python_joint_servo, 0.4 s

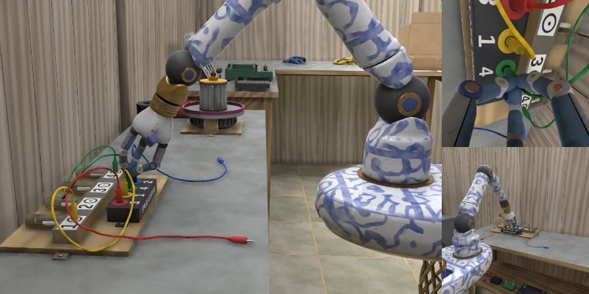R joints -3 31 5 105 -27 19 51, 631 43 90, 47 -5 -88, 82 -34 46, 1, tips 0 -7 145, 9 4 145, -8 4 145. Torso joints 534. Base. Camera 353 1152 441, 7 -96 -26, -100 -8 0
arm.servo_j([-0.054, 0.537, 0.083, 1.828, -0.463, 0.326, 0.885])
arm.gripper.move(0.001)
arm.move_thumb(0.000, -0.007, 0.145)
arm.move_index(0.009, 0.004, 0.145)
arm.move_middle(-0.008, 0.004, 0.145)
torso.move(0.534)
base.move(0.000, 0.000, 0.000)

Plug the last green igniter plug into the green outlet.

arm.servo_j([0.136, 0.638, 0.297, 1.613, -0.297, 0.640, 0.672])
arm.gripper.move(0.000)
arm.move_thumb(0.000, -0.007, 0.144)
arm.move_index(0.003, 0.002, 0.142)
arm.move_middle(-0.003, 0.002, 0.143)
